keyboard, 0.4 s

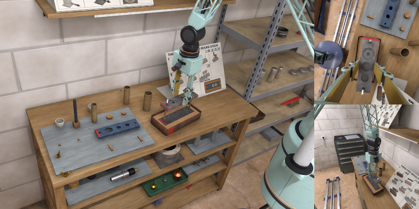R 210 789 1146, 1 100 0, -65 0 76, 57. Camera 947, 7 59 80, 99 -11 0

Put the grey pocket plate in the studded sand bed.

> f51 s1 x10
